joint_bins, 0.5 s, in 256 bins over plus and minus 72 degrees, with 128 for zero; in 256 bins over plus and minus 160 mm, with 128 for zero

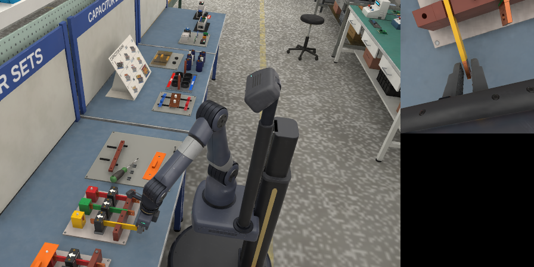R joints -56 25 94 -16 54 65, 346 336 851, 26 -1 -97, -1 -100 1, 16. Torso joints 361. Base. Camera 87 1188 1945, 6 -81 -58, -99 -13 8

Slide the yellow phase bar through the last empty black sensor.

127 128 129 128 128 129 4 128 128 128 128
